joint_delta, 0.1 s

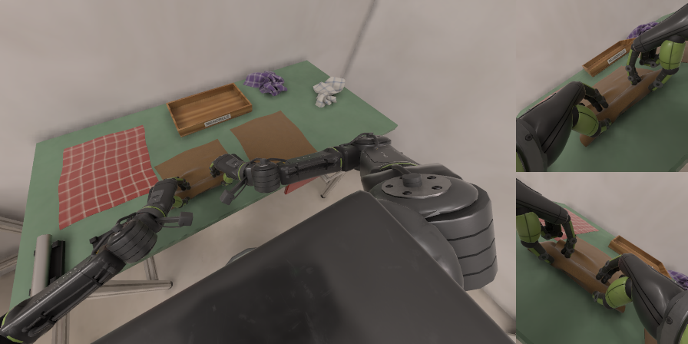R joints 41 47 -77 132 0 -63 80, 401 -56 881, 25 29 -92, 92 23 32, 22, tips 15 28 125, 24 66 126, 7 65 125, -10 40 66, -21 39 60. L joints 34 47 -70 133 0 -62 75, 398 62 881, 26 -28 -92, -92 23 -33, 20, tips 15 -30 124, 24 -65 125, 6 -65 126, -9 -40 65, -21 -40 58. Torso joints 434. Base. Head -28 58. Camera 82 -32 1389, 47 -25 -85, -47 -88 0

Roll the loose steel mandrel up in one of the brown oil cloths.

R528496509488584497485498t500501500i500500500m500498500r500500499l500500500 L530494507488583481487498t500499500i500502499m500501500r500500500l500500499 B500500500
